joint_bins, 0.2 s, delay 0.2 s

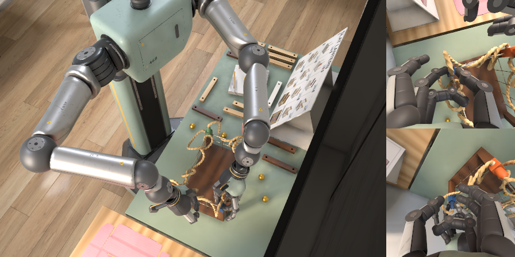R joints 112 65 -116 108 -60 13 -16, 543 -298 178, 18 33 -93, -87 49 0, 24, tips 0 -22 145, 23 24 147, 0 20 147, -23 -21 97. L joints 82 -10 -79 46 -72 2 141, 590 -213 143, -2 -46 -89, -100 5 0, 10, tips 0 17 145, 23 -49 147, 0 -11 148, -23 22 97. Torso joints 721. Base. Camera 928 -590 1442, -40 34 -85, 72 69 -6

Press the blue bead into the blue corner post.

128 128 128 128 128 128 128 48 128 128 128 128 128 128 128 128 128 128 128 128 128 128 128 127 128 128 128 72 128 131 128 128 128 128 128 128 127 128 128 128 128 128 128 128
